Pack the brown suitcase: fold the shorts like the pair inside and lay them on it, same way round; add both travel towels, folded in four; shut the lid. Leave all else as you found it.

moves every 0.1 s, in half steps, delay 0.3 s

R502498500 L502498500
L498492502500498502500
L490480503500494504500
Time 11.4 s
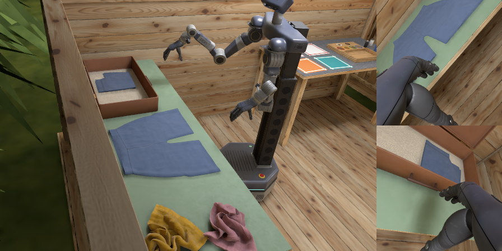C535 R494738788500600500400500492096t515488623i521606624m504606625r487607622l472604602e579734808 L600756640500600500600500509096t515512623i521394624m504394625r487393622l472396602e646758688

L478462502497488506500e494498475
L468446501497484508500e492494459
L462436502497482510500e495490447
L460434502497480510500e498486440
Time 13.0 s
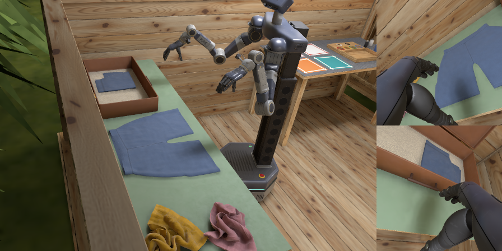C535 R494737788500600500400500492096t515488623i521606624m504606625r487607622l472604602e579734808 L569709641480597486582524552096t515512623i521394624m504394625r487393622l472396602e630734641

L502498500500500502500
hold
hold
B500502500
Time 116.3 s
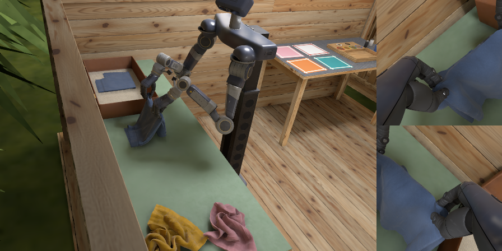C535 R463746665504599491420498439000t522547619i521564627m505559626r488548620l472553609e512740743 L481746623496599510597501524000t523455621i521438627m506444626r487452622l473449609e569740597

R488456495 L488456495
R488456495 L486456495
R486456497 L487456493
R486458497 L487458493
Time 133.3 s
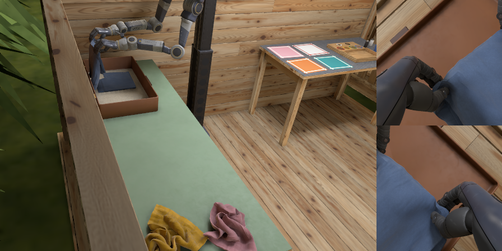C535 R354720793439570463447430452000t523548619i521565627m505558626r488546619l472553609e455709878 L371719751431570482570571510000t523454621i521438627m506444626r487452622l473449609e502708751

R508520505 L508520503
R509518507 L512520505
R515516508 L517516508
R519514510 L522512506
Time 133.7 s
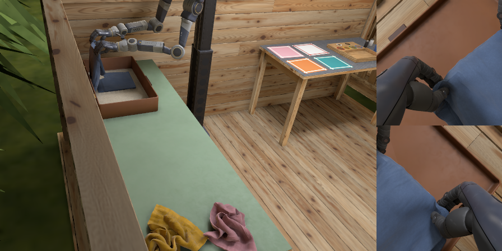C535 R354724794439570463448429452000t523548619i521565627m505558626r488546619l472553609e457710877 L371723751431570482570571510000t523454621i521438627m506444626r487452622l473449609e503709753

R523512510 L523512508
R523512510 L523514508
R521516510 L521514508
R517516508 L520516506
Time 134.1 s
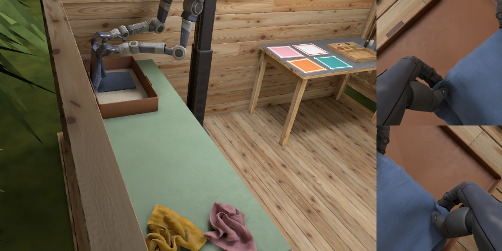C535 R357727795439570463448429452000t523548619i521565627m505558626r488546619l472553609e460711877 L374727752431570483570571510000t523454621i521438627m506444626r487452622l473449609e506710756

R517518508 L518518506
R515520508 L515520508
R513522507 L514520505
R512522505 L512520503
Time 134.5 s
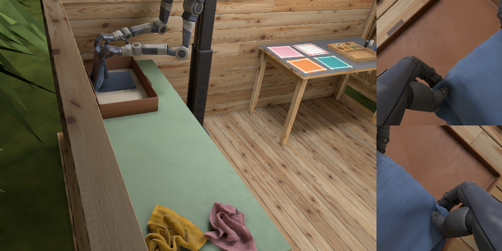C535 R361732797439570463448429452000t523548619i521565627m505558626r488546619l472553609e466713878 L378732754431570482570571510000t523454621i521438627m506444626r487452622l473449609e511713762

R508522505 L508522503
R504522502 L504522500
R500522502500500500500 L500522500
R498522500 L498522498
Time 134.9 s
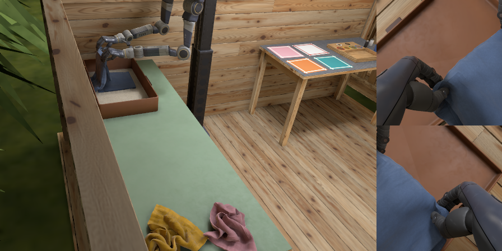C535 R364737798439570463448429452000t523548619i521565627m505558626r488546619l472553609e469713877 L381737755431570483570571510000t523454621i521438627m506444626r487452622l473449609e512713763

R498518500 L498518498
R498512500 L500510498
L502504500
hold
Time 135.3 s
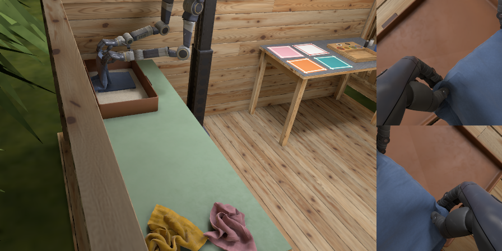C535 R363742797439570463448429452000t523548619i521565627m505558626r488546619l472553609e469713875 L380742755431570482570571510000t523454621i521438627m506444626r487452622l473449609e511712761

hold
hold
hold
hold
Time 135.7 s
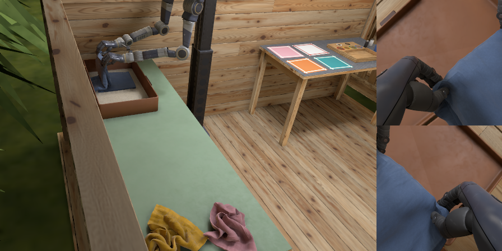C535 R363744797439570463448429452000t523548619i521565627m505558626r488546619l472553609e468713875 L380743755431570483570571510000t523454621i521438627m506444626r487452622l473449609e510712760

hold
R502502502 L502502500
R504508502 L502508500
R504514502 L502514500
R504520502 L504518500
R506520503500500498500 L506520503
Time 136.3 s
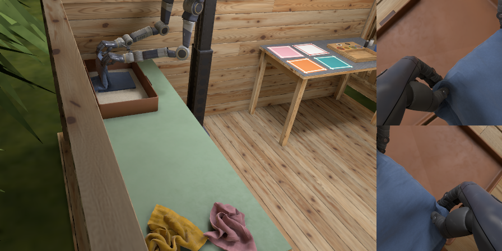C535 R363744797439570463448429452000t523548619i521565627m505558626r488546619l472553609e468713875 L380744755431570483570571510000t523454621i521438627m506444626r487452622l473449609e510712760

R510518505 L508518503500500498500
R513516507502500498500 L514516505
R517512508502500498500 L519514508502500498500
R519506510502500496500 L521508508502498496500
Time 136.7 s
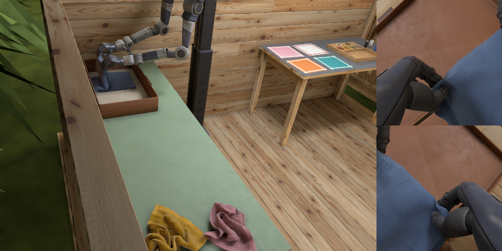C535 R364749798440571463447430452000t523548619i521565627m505558626r488546619l472553609e469713874 L380749755431571483570571510000t523454621i521438627m506444626r487452622l473449609e509712758

R519504510 L519504508503500494500
R521504510503500494500l500499500 L521502510503500494500
R523500510 L523500508502500496500
R521500512501500494500 L523502510502500496500
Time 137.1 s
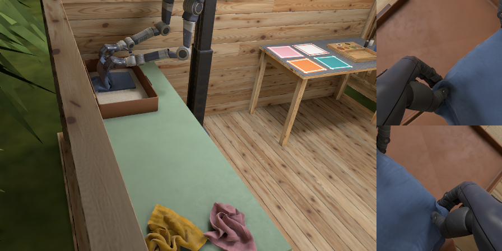C535 R367751799441573464446432451000t523548619i521565627m505558626r488546619l472553609e471714875 L384751756433573483572569512000t523454621i521438627m506444626r487452622l473449609e512712760

R523502510503500494500 L523502508501500494500
R521502510503500494500 L521502508503500494500
R521504508503500494500 L521504508503498494500
R519506510503502492500 L521506508503498492500
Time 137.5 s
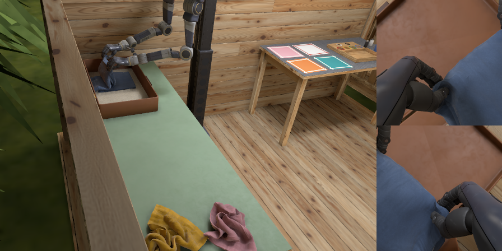C535 R371752801445576465443435450000t523548619i521565627m505558626r488546619l472552609e474714878 L388752758436576485575565513000t523454621i521438627m506444626r487452622l473449609e516714765

R519506508503500492500 L521506508503500492500
R519506508503500492500 L520506506503500492500
R521508510503500492500 L520508506503500492500
R521508510503500492500 L519510508503500492500
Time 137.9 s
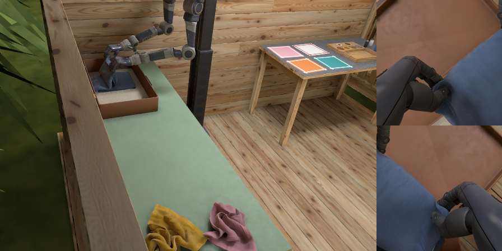C535 R376754803448579467440439449000t523548619i521565627m505558626r488546619l472552609e477714881 L393754760441579486578561514000t523454621i521438627m506444626r487452622l473449609e520714770

R519510510505500492500 L519510508503500492500
R515508508503500494500 L516508506503500494500
R512506505502500496500 L510506503
L506502503500500498500
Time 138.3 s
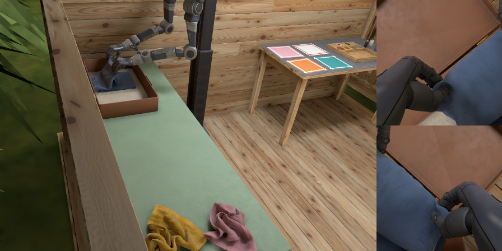C535 R380756805453583469436444447000t522548619i521565627m505558626r488546619l472552609e477713885 L397756762445583488581556516000t523454621i521438627m506444626r487452622l473449609e523715772

hold
hold
hold
hold
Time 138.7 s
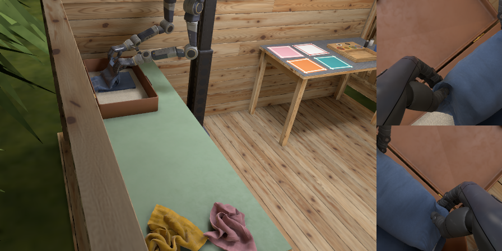C535 R382758805455584470435447446000t522548619i521565627m505558626r488546619l472552609e477713887 L399757763447584489583554516000t523454621i521438627m506444626r487452622l473449609e524715773

hold
R502496500
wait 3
R506502503500500498500 L506502501
R510506503500500496500 L510506503502500496500
R514508505503502494500 L514510503503500494500
